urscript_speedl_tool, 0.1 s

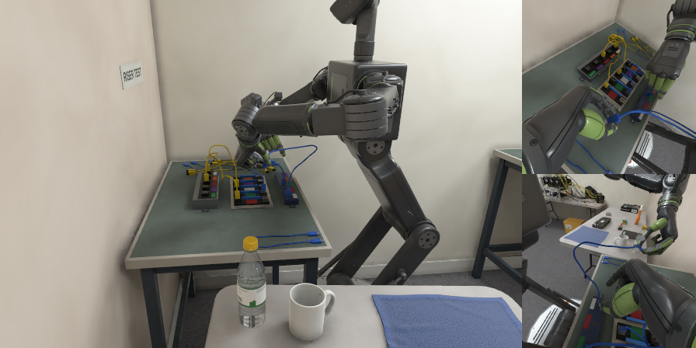R 74 367 1201, 51 86 -7, -1 -7 -100, 16, tips 15 25 124, 15 69 125, 6 44 74, -10 40 66, -22 39 59. L 4 348 1023, 60 68 42, 78 -37 -51, 12, tips 14 -31 125, 24 -57 126, 7 -59 125, -10 -43 56, -22 -42 51. Base. Camera 553, 0 35 94, 100 1 0

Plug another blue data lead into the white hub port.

speedl(in_tool([-0.033, 0.047, -0.069, -0.78, -0.25, 0.24]), a=5) # right
rq_move(212) # right
set_thumb([0.000, 0.000, 0.000]) # right
set_index([0.000, 0.000, 0.000]) # right
set_middle([0.000, 0.000, 0.000]) # right
set_ring([0.000, 0.000, 0.000]) # right
set_little([0.000, 0.000, 0.000]) # right
speedl(in_tool([0.141, 0.021, -0.088, -0.01, 0.07, -0.01]), a=5) # left
rq_move(255) # left
set_thumb([0.000, 0.000, 0.000]) # left
set_index([0.000, 0.000, 0.000]) # left
set_middle([0.000, 0.000, 0.000]) # left
set_ring([0.000, 0.000, 0.000]) # left
set_little([0.000, 0.000, 0.000]) # left
set_base([0.000, 0.000, 0.00])
